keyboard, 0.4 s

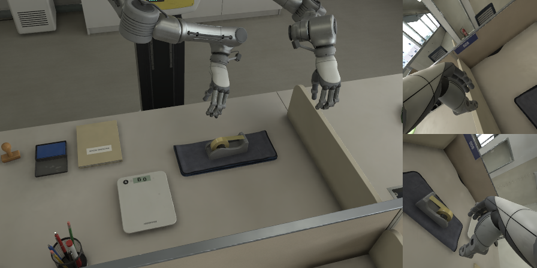R 67 920 1027, -37 91 -19, 27 -10 -96, 79, tips 11 3 134, 25 99 136, 6 99 135, -11 99 131. L 413 837 971, 0 100 0, -25 0 97, 30, tips 15 -27 134, 25 -73 135, 6 -74 136, -11 -74 131. Camera 1101, 3 72 69, 100 -4 0

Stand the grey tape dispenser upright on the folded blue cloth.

R> a3 r2 w3
